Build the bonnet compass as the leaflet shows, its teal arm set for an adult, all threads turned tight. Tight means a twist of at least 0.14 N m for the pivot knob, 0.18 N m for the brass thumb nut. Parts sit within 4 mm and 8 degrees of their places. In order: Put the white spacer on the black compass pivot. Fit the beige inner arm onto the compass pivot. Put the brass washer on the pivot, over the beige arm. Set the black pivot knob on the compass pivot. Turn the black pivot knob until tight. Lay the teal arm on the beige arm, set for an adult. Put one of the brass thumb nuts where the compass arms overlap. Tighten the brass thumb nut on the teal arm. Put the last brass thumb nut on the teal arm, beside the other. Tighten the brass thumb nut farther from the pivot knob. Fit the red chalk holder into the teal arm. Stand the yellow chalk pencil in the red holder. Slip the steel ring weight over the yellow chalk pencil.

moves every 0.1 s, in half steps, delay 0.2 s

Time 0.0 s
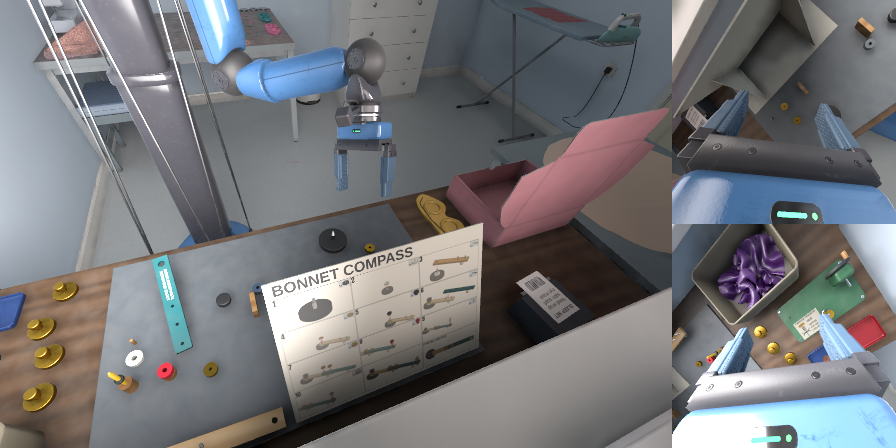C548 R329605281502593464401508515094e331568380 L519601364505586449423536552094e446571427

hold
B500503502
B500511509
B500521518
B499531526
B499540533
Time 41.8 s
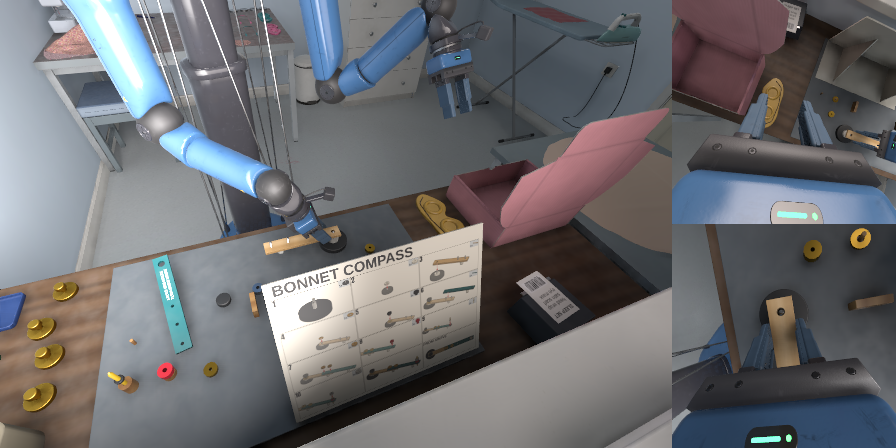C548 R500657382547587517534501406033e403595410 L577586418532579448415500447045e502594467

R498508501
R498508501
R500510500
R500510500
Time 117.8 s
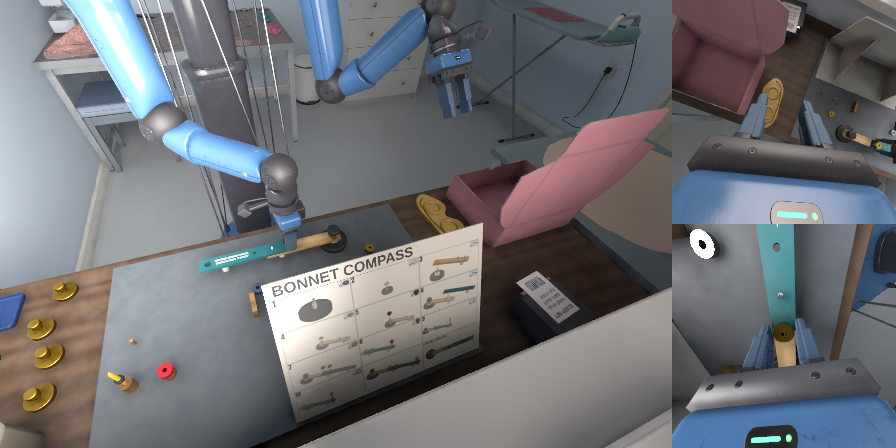C548 R476656373500600500438500578032e405594410 L577586418532579448415500447045e502594467

R500498500499382498500
R500500500499384498500
R500500500498384501500
R500500500498382501500
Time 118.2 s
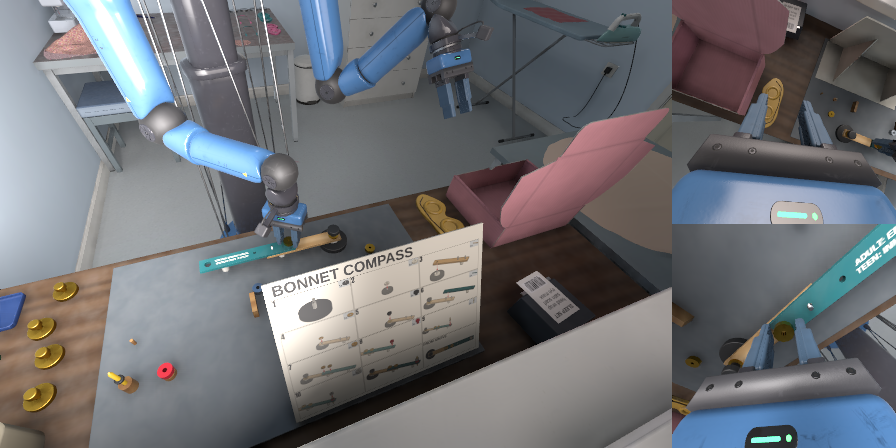C548 R476656373501600500401501511032e405594410 L577586418532579448415500447045e502594467

R500500500500390500489
R500500500500434500500
R500500500500478500500
hold
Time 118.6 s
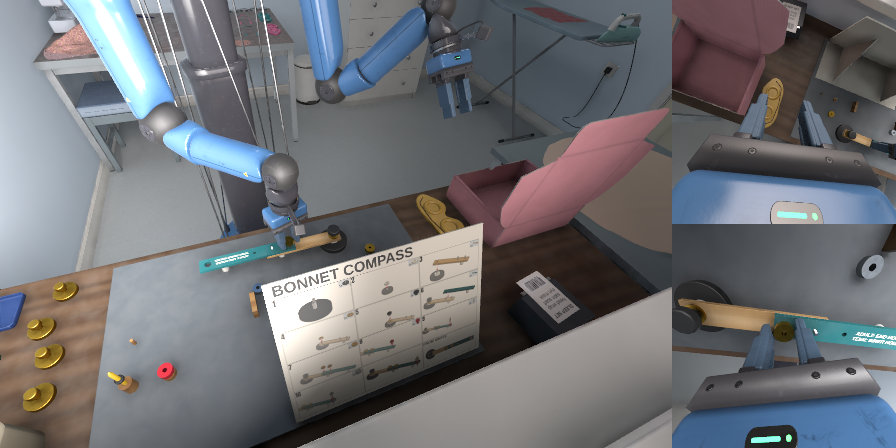C548 R476656373500600500432500427032e405594410 L577586418532579448415500447045e502594467

hold
hold
R500500500500500500493
R500500500500500500504
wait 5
R498500501500550500500
R498502501500598500500
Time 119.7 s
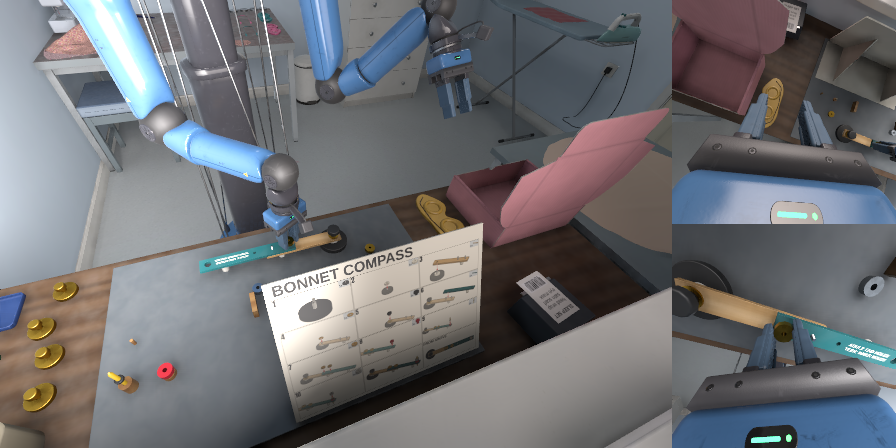C548 R476656373500600500435500424026e405594410 L577586418532579448415500447045e502594467

R500502500500614500500
R500502500500618500500
R500502500500618500500
R500502500502616499500
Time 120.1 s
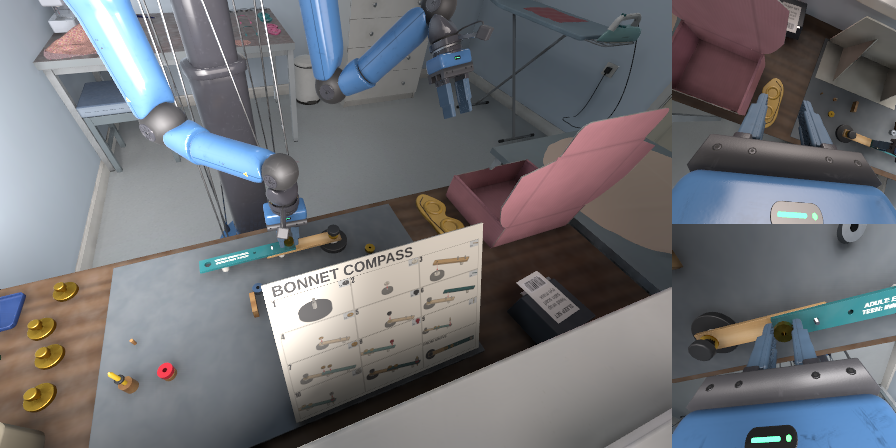C548 R476656373500600500400500496025e405594410 L577586418532579448415500447045e502594467

R500502500502616499500
R500502500500618500500
R500502500500618500500
R500502500500616500500
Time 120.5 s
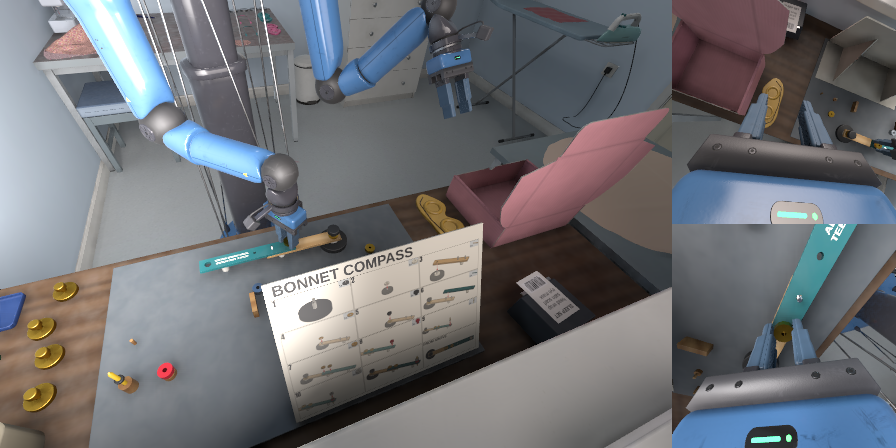C548 R476656373500600500426500567025e405594410 L577586418532579448415500447045e502594467

R500502500500616500500
R498502501502618499500
R498502501502618499500
R498502501500618500500
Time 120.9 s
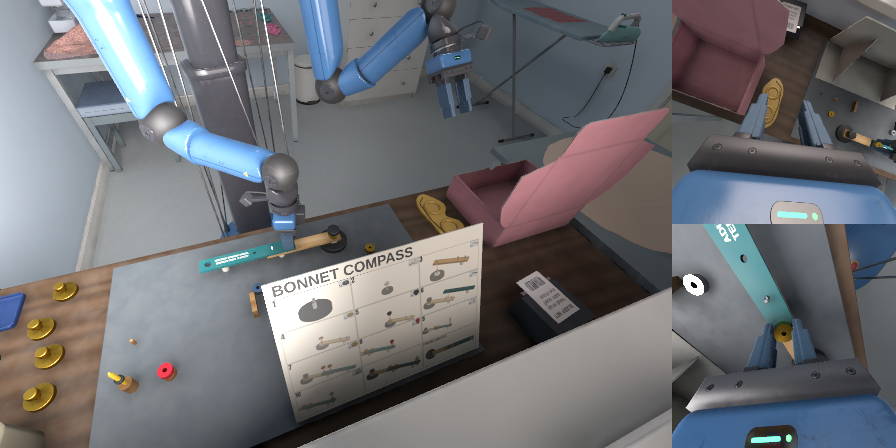C548 R476656373500600500506500600025e405594410 L577586418532579448415500447045e502594467

R498502501501616502500
R500502500502616499500
R500502500502618499500
R498502501502618499500
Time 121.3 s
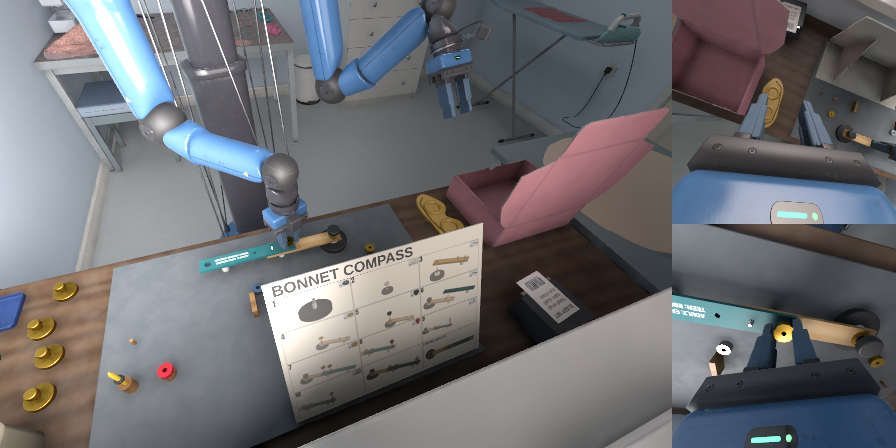C548 R476656373500600499581500558025e405594410 L577586418532579448415500447045e502594467

R498502501502618499500
R500502500502618499500
R500502500502616499500
R500502500500616500500
